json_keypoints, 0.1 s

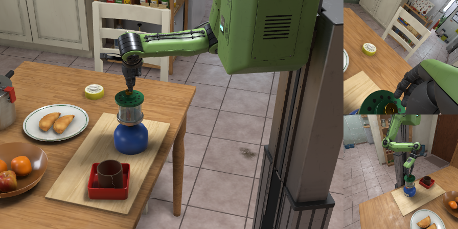R 321 -431 264, 0 -1 -100, -16 -99 1, 20, tips 12 28 124, 24 66 125, 6 59 122, -10 43 56. Base. Camera 395 953 1086, -13 -82 -56, -99 15 1
{"arm": {"points": [320.7, -429.6, 384.3, 324.3, -411.1, 264.2, 318.1, -450.1, 264.5], "thumb": [11.8, 28.2, 123.6], "index": [24.1, 66.2, 124.7], "middle": [5.8, 59.2, 122.4], "ring": [-10.4, 42.9, 56.0]}, "base": [0.0, 0.0, 0.000]}

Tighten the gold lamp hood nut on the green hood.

{"arm": {"points": [325.0, -428.8, 384.7, 323.3, -406.5, 264.3, 326.5, -455.2, 265.1], "thumb": [14.0, 23.9, 124.1], "index": [24.1, 69.7, 125.8], "middle": [5.8, 69.5, 124.9], "ring": [-10.4, 41.5, 60.9]}}
